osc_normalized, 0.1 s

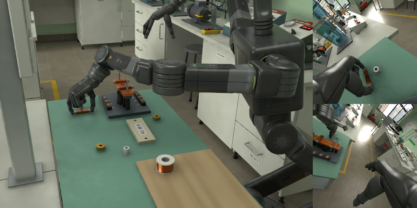R 414 -287 219, 0 0 -100, 100 0 0, 96, tips 15 -12 123, 21 106 124, 4 106 125, -13 107 122, -28 104 102. L 700 39 15, 0 0 -100, -94 -33 0, 37, tips 15 -10 124, 15 -80 125, 7 -45 63, -11 -43 56, -22 -42 50. Base. Camera 436 1139 556, -1 -91 -42, -100 0 2

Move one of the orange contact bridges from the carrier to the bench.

[0.000, 0.000, 0.000, 0.000, 0.000, 0.000, -1.00, 0.000, 0.000, 0.000, 0.000, 0.000, 0.000, 0.000, 0.000, 0.000, 0.000, 0.000, 0.000, 0.000, 0.000, 0.000, -0.001, 0.003, -0.002, 0.000, 0.000, 0.000, 0.52, -0.003, 0.044, 0.004, -0.005, -0.048, 0.009, 0.000, 0.000, 0.000, 0.000, 0.000, 0.000, 0.000, 0.000, 0.000, 0.000, 0.000, 0.000]
